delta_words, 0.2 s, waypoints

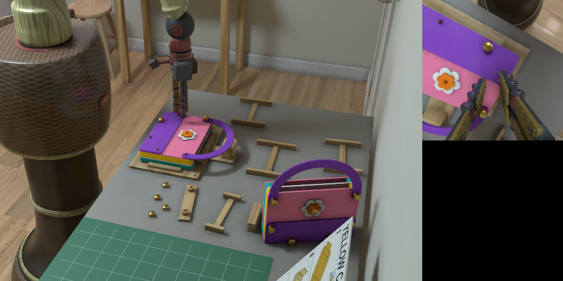R -89 881 1435, -1 100 1, -22 -1 97, 25. Base. Camera 973, 0 57 82, 100 0 0

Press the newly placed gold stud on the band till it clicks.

R left 2 up 22 near 17 tipnear 1 cw 1 open 9 B500500500
